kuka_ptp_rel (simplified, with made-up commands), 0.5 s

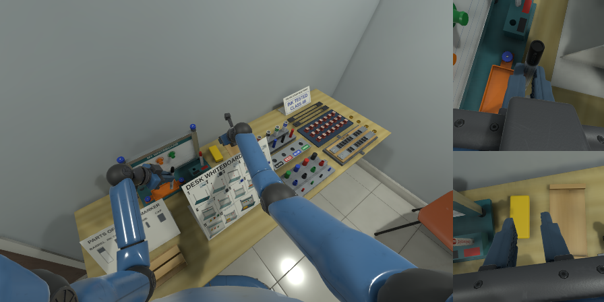R joints -15 40 49 13 -53 155, 756 11 172, 53 33 -78, 57 -82 4, 33. L joints 20 4 107 36 -93 -62, 528 240 188, 43 -46 -78, -76 -65 -4, 13. Torso joints 727. Base. Head 0 52. Camera 106 0 897, 62 0 -78, 0 -100 0

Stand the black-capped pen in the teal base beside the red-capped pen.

R: PTP_REL {A1 0.00, A2 -0.14, A3 0.31, A4 -0.03, A5 -0.14, A6 0.04}
L: PTP_REL {A1 -3.88, A2 4.16, A3 -6.40, A4 4.96, A5 0.43, A6 -2.33}
L: GRIP(9.1)
